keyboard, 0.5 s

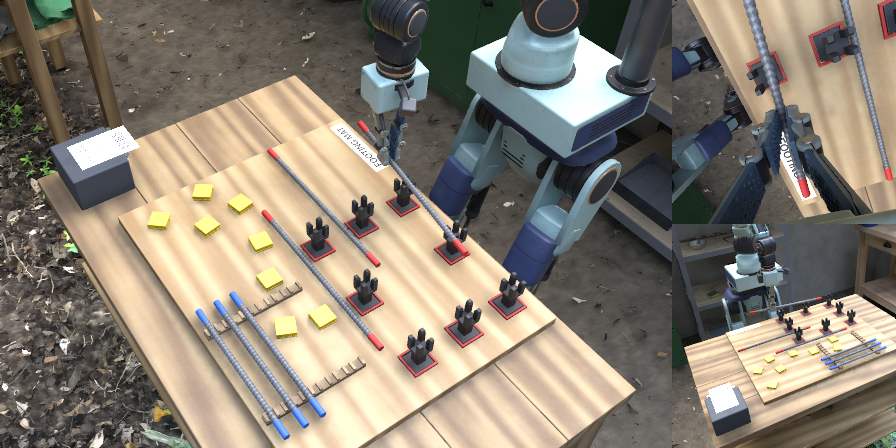R 97 919 1024, -1 100 1, -89 0 -45, 9. Base. Camera 1893, 0 73 68, 100 0 0

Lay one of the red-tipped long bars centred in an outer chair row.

> d55 f8 s67 q6 x9
